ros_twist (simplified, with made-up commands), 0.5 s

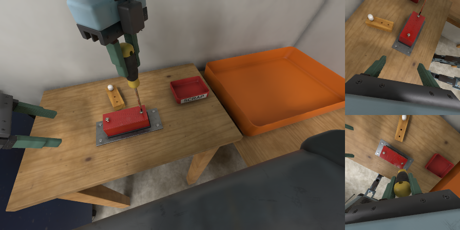R 475 -10 220, 2 2 -100, 70 -71 0, 31. L 452 207 107, 14 -55 -82, -97 -26 1, 85. Base. Camera 198 -22 399, 56 -17 -81, -30 -96 0

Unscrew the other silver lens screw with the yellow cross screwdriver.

right_twist: {linear: {x: 0.001, y: 0.003, z: -0.001}, angular: {x: -0.01, y: 0.01, z: -2.03}}
right_gripper: {position: 0.000}
left_twist: {linear: {x: 0.000, y: 0.000, z: 0.000}, angular: {x: 0.00, y: 0.00, z: 0.00}}
left_gripper: {position: 0.085}
cmd_vel: {linear: {x: 0.000, y: 0.000}, angular: {z: 0.000}}
